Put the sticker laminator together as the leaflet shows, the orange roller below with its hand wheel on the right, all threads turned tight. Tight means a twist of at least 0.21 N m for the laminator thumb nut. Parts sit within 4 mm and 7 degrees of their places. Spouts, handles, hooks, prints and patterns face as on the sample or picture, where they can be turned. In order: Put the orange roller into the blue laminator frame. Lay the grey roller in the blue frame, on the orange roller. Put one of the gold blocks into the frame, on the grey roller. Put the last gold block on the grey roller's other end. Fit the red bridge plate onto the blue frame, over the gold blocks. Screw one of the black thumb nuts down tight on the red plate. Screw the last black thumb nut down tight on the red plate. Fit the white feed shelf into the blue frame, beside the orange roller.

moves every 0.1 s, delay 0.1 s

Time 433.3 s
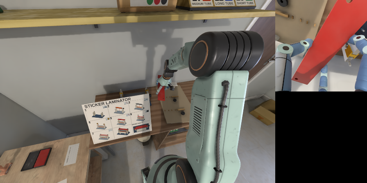C546 R549636393499598520400498502084t500473648i549538646m452538646e549525308

R481498498499476496500
R480498499499476497500
R480498499499476497500
R480498499499476496500
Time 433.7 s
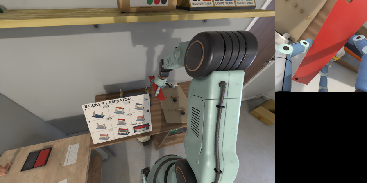C546 R540636393497598517406504465084t500473648i549538646m452538646e546525309

R480498499499476496500
R479498499499476497500
R478498500498477497500
R477497500498476497500
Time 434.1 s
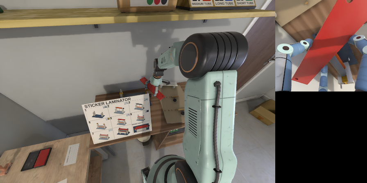C546 R531635392497599514426508434084t500473648i549538646m452538646e542526310

R477497501498476498500
R476497501498476498500
R475497502499476497500
R474496503498476497500
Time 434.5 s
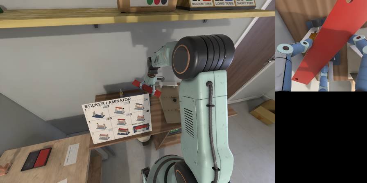C546 R520634392497599510455508411084t500473648i549538646m452538646e538528312

R472495504497476498500
R471495506498476498500
R470495508498478498500
R469496510497479499500
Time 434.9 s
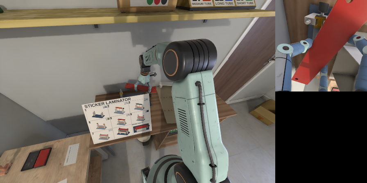C546 R508632394498600506491506401084t500473648i549538646m452538646e532533316

R473502510498483499500
R480507510499487499500
R489510506499492500500
R497510502500497501500
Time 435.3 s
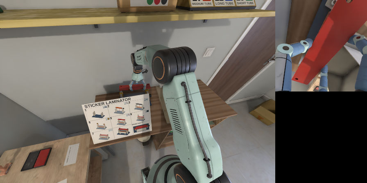C546 R497634398499600502515502401084t500473648i549538646m452538646e527540321

R500506500
R501501499500500500500
hold
R500499500
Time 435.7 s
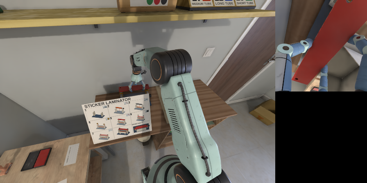C546 R497636398499600502516502401084t500473648i549538646m452538646e527540321

R500500500
R499503501
R499505502
R499506501501500500500
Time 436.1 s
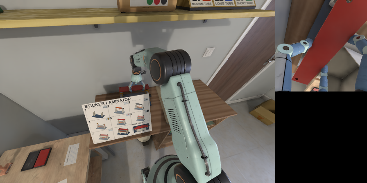C546 R497638399499600502516502401084t500473648i549538646m452538646e526541322

R499506501
R499505500
R500505500
hold
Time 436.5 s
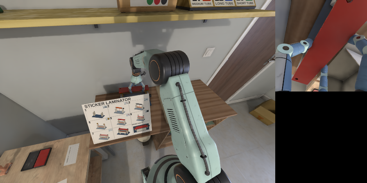C546 R497641399499600503516503401084t500473648i549538646m452538646e526542322

hold
hold
R500503500
R500507500
R500508499
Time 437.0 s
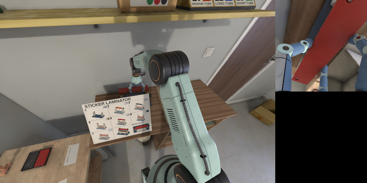C546 R497642399499600503516503401084t500473648i549538646m452538646e526543323

R501507499
R501504499
R500501500
hold
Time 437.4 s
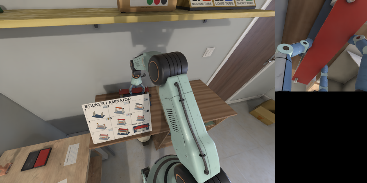C546 R497645399499600503516503401084t500473648i549538646m452538646e526543323

hold
R500499500500500500500t500491500i507504501m493504501
Rt500479499i506504501
Rt500481498i506504501m492504501
R500501500t500479498i508503500m491504500
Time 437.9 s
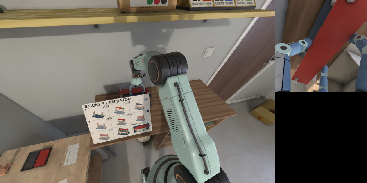C546 R497645399499600503516503401101t500460647i554541647m447541647e525543324

Rt500495499i510501499m489501499
Rt500503500i510498499m490498499
Rt500508500i507497499m493497499
Rt500506501m496497500
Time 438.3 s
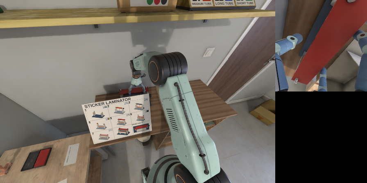C546 R497645399499600503516503401119t500452646i565542647m435542647e526543324

Ri501498500
Ri501499500
hold
Ri501499500
R500499499t500486500i495496500m505496500
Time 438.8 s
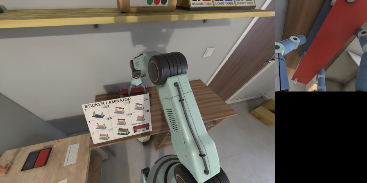C546 R497645399499600503516503401117t500457647i567540647m433540647e526543324

R501494497t500492500i490493500m510493500
R502487494t500494500i490494500m510494500
R507478487501502500500i490494500m496502500
R514472480503503501500i490494500
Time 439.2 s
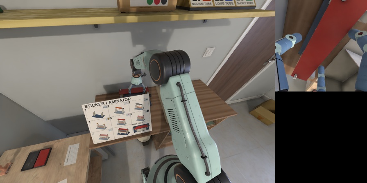C546 R498640396499600504515504401108t500448647i557533647m440535647e527538319

R529473475505506502500i490494500
R542479472507508502500t500488500i490494500
R550487472507510502500t500488499i490494500
R553494474507512502500i490494500
